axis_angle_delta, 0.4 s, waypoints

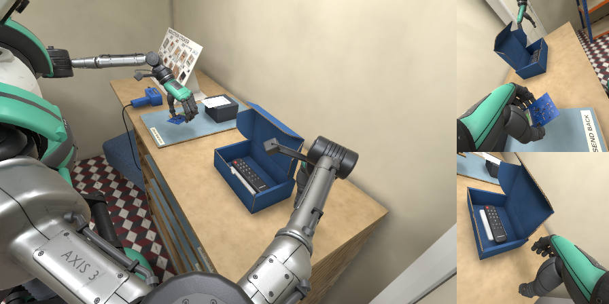R 555 -311 935, 0 1 -100, 83 55 0, 75, tips 15 2 124, 21 91 125, 4 92 125, -13 92 121, -27 92 108. L 488 221 894, 5 -9 -99, -41 91 -10, 51, tips 15 -10 124, 21 -77 125, 4 -77 125, -12 -76 122, -28 -90 109. Base. Camera 148 -528 1366, 49 62 -61, 82 -57 7

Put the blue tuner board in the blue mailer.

right position: 0.0 0.0 0.0; gripper: 7.5; thumb: 0.0 0.0 0.0; index: 0.0 0.0 0.0; middle: 0.0 0.0 0.0; ring: 0.0 0.0 0.0; little: 0.0 0.2 0.0
left position: 0.8 -15.2 6.6; rotation: -0.04 -0.03 1.00 28.1; gripper: 3.7; thumb: 0.0 -1.4 -0.1; index: 0.0 0.7 -0.1; middle: 0.0 0.4 -0.1; ring: -0.1 0.2 -0.1; little: 0.0 0.0 0.0
base: 0.0 0.0 0.0
